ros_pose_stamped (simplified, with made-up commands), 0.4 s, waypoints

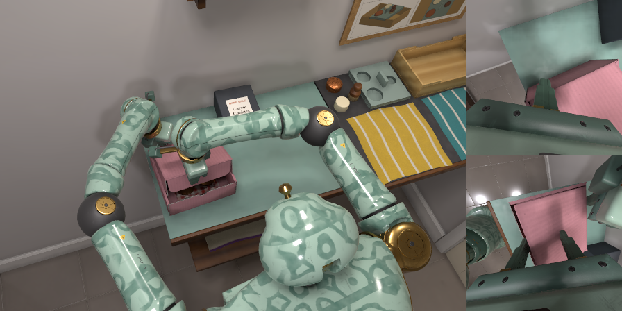R 532 63 141, 18 -1 -98, 98 -7 18, 60. L 680 88 72, 14 -24 -96, -63 -77 10, 0. Base. Camera 2 253 1145, 44 -27 -86, -44 -90 5
right_pose: {position: {x: 0.5321, y: 0.0626, z: 0.1409}, orientation: {x: 0.730, y: 0.677, z: 0.065, w: 0.064}}
right_gripper: {position: 0.0601}
left_pose: {position: {x: 0.6799, y: 0.0883, z: 0.0719}, orientation: {x: 0.935, y: -0.326, z: 0.107, w: 0.091}}
left_gripper: {position: 0.0000}
base: {forward: 0.0000, left: 0.0000, turn_left: 0.000}

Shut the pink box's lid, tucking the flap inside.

right_pose: {position: {x: 0.5244, y: 0.0636, z: 0.1117}, orientation: {x: 0.725, y: 0.673, z: 0.104, w: 0.104}}
right_gripper: {position: 0.0598}
left_pose: {position: {x: 0.6790, y: 0.0880, z: 0.0711}, orientation: {x: 0.935, y: -0.326, z: 0.105, w: 0.093}}
left_gripper: {position: 0.0001}
base: {forward: 0.0000, left: -0.0001, turn_left: 0.000}
